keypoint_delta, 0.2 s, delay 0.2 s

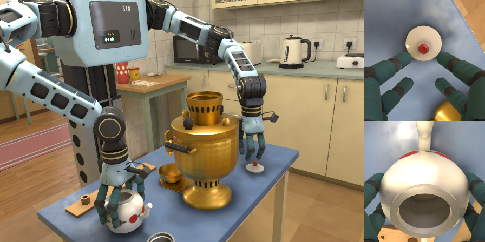R -170 417 580, 0 100 0, -43 0 -90, 87, tips 19 -51 131, 19 52 132, -19 52 131, -19 -51 132. L 200 408 825, 0 100 0, 19 0 -98, 28, tips 19 22 131, 19 -23 131, -19 -22 131, -19 22 131. Base. Camera 476, -2 33 95, 100 6 0

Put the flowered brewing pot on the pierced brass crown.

R513390503520499468478499535t499523500i500464498m500464497r500535498 L500500501500499494499499503t500500500i500500500m500500500r500500500 B500500500
